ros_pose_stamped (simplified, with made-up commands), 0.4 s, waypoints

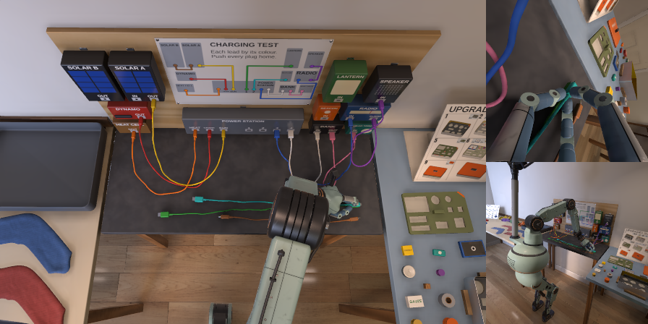R 477 -304 779, 8 -81 -58, -84 -37 40, 8, tips 0 -11 146, 12 7 147, -9 6 146. Base. Camera 178 31 1877, 35 2 -94, 9 -100 1
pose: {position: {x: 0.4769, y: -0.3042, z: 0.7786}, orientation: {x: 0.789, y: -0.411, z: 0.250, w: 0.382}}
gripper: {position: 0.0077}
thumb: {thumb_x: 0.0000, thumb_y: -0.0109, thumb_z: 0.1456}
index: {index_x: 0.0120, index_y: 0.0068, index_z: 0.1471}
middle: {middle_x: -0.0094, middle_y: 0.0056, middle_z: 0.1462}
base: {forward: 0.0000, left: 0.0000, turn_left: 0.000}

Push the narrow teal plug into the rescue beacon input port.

pose: {position: {x: 0.4768, y: -0.3046, z: 0.7852}, orientation: {x: 0.790, y: -0.411, z: 0.249, w: 0.381}}
gripper: {position: 0.0000}
thumb: {thumb_x: 0.0000, thumb_y: -0.0076, thumb_z: 0.1439}
index: {index_x: 0.0026, index_y: 0.0018, index_z: 0.1426}
middle: {middle_x: -0.0045, middle_y: 0.0027, middle_z: 0.1435}
base: {forward: -0.0004, left: 0.0003, turn_left: 0.000}
